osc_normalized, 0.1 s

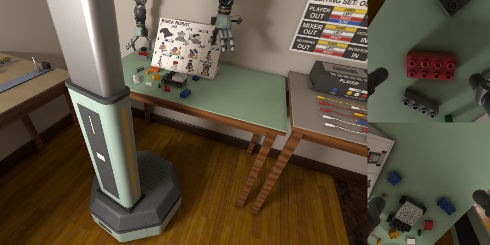R 461 -206 976, 1 0 -100, -66 -75 0, 100, tips 0 -59 145, 23 103 129, 0 58 147, -23 103 129. L 590 410 788, 0 0 -100, 74 -67 0, 92, tips 0 56 145, 23 -101 131, 0 -54 146, -23 -103 129. Base. Camera -510 -574 1299, 68 37 -63, 52 -85 7

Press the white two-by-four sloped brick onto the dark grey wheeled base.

[0.001, -0.002, -0.037, 0.000, 0.000, 0.000, -0.58, 0.000, 0.000, 0.000, 0.000, 0.000, 0.000, 0.000, 0.000, 0.000, 0.000, 0.000, 0.000, -0.001, -0.001, 0.003, 0.000, 0.000, 0.000, -0.47, 0.000, 0.000, 0.000, 0.000, 0.000, 0.000, 0.000, 0.000, 0.000, 0.000, 0.000, 0.000, 0.000, 0.000, 0.000]
